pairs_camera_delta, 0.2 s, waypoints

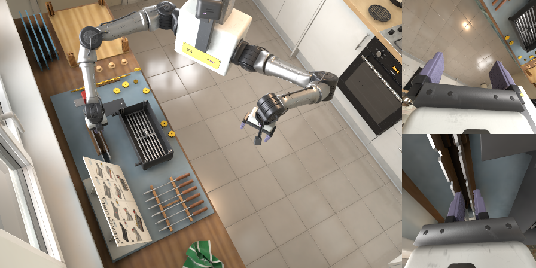R -529 -28 1668, -16 47 87, 88 -34 34, 22. L 213 -14 1266, -16 46 87, -88 -47 9, 94. Base. Camera 2454, 16 -46 -87

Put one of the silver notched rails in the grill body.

R: position x=-2 y=+5 z=+10 | L: position x=+0 y=+0 z=+0 | base forward=+0 left=+0 turn_left=+0.0
